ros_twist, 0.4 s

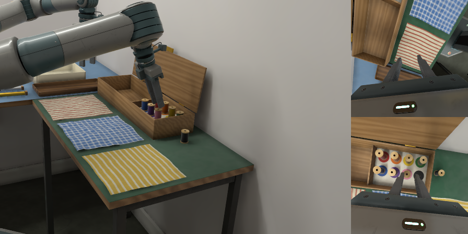R 702 -73 871, 34 -1 -94, -1 -100 0, 37. L 545 266 954, 0 0 -100, -87 -49 0, 54. Base. Camera -29 -1290 1382, 52 77 -37, 84 -53 8

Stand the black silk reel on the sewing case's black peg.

right_twist: {linear: {x: 0.012, y: -0.137, z: 0.022}, angular: {x: 0.00, y: 0.00, z: 0.00}}
right_gripper: {position: 0.042}
left_twist: {linear: {x: 0.000, y: 0.000, z: 0.000}, angular: {x: 0.00, y: 0.00, z: 0.00}}
left_gripper: {position: 0.054}
cmd_vel: {linear: {x: 0.000, y: 0.000}, angular: {z: 0.000}}
